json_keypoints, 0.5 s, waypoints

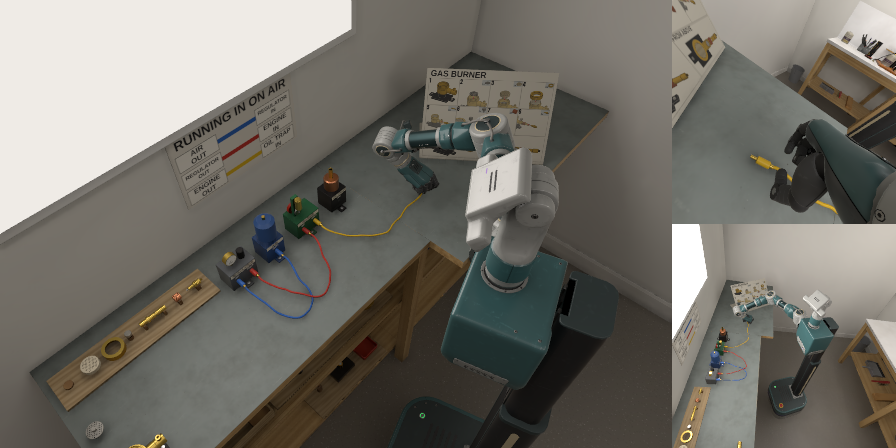R 366 -558 44, -1 -24 -97, -100 7 -1, 13, tips 17 27 106, 17 67 108, 7 43 74, -10 41 66, -22 39 60. Base. Camera 74 571 1227, 30 -56 -77, -89 -45 -3
{"arm": {"points": [367.2, -529.6, 160.8, 382.6, -559.2, 44.4, 349.8, -556.9, 44.1], "thumb": [17.1, 27.2, 106.1], "index": [17.2, 67.1, 107.9], "middle": [6.7, 43.2, 74.1], "ring": [-9.9, 40.7, 65.6], "little": [-21.6, 39.1, 59.8]}, "base": [0.0, 0.0, 0.000]}

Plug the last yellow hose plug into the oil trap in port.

{"arm": {"points": [367.7, -530.7, 141.8, 381.2, -561.7, 25.5, 348.6, -558.9, 25.6], "thumb": [16.8, 26.7, 106.5], "index": [17.6, 67.4, 107.7], "middle": [6.6, 43.2, 74.2], "ring": [-10.0, 40.7, 64.9], "little": [-21.4, 39.1, 59.9]}}
